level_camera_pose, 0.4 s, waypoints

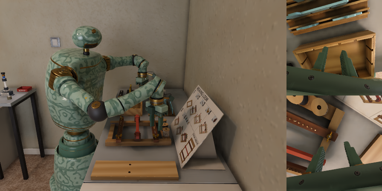R 67 484 951, 1 100 0, 65 0 -76, 46. L -4 475 1452, 0 100 0, -45 0 -89, 30. Base. Camera 602, 0 32 95, 100 -1 0
R517621488501600500565500424046 L499619613500600500455500411030 B500500500

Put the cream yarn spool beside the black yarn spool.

R499619466500600500553500415046
